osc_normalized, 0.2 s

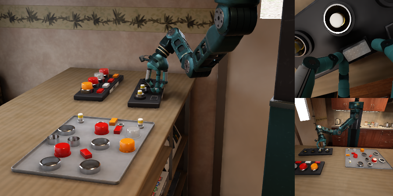R 510 -310 892, 7 4 -100, -62 -78 -8, 37, tips 0 -10 153, 53 31 153, -8 5 152. Base. Camera -273 1183 1405, 46 -83 -31, -88 -48 -1

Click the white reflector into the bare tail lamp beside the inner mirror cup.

[0.001, -0.001, 0.053, 0.000, 0.000, 0.000, 0.49, 0.000, 0.000, 0.000, 0.000, 0.000, 0.000, 0.000, 0.000, 0.000, 0.000, 0.000, 0.000]
